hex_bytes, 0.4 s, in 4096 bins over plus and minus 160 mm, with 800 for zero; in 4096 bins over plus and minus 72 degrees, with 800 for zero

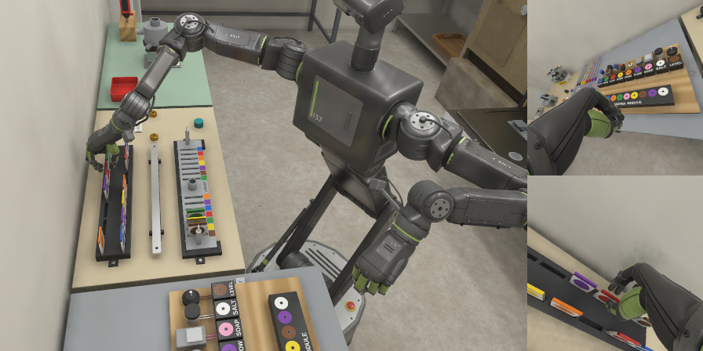R -385 872 952, 1 100 0, -98 1 -20, 17, tips 15 31 124, 24 63 125, 6 63 125, -10 41 66, -21 39 60. L 273 741 502, -1 100 0, 75 1 66, 0, tips 15 -42 124, 24 -50 125, 6 -50 125, -10 -42 60, -22 -40 55. Base. Camera 947, 6 67 74, 100 -9 0

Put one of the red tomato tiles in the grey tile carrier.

7FC7FA80B800800800D368008008008008008008008008008008008008008008007F9804801800800800FFF800800800800800800800800800800800800800800800800800800
